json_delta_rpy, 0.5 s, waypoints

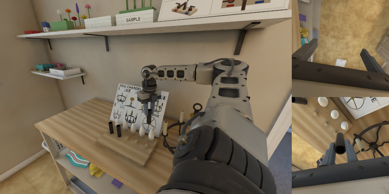R 312 -548 1068, 0 0 -100, -50 -86 0, 24. L 398 67 1327, 0 0 -100, 0 100 0, 110. Base. Head -62 24. Camera 83 -81 1385, 43 -81 -41, -88 -47 0

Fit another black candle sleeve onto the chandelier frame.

{"right": {"position": {"x": -80.2, "y": -26.0, "z": 38.9}, "rotation": {"roll": 0.4, "pitch": 0.4, "yaw": 0.5}, "grip": 0.19}, "left": {"position": {"x": 0.0, "y": -0.2, "z": 0.0}}, "base": {"forward": 0.1, "left": 0.0, "turn_left": 0.0}}
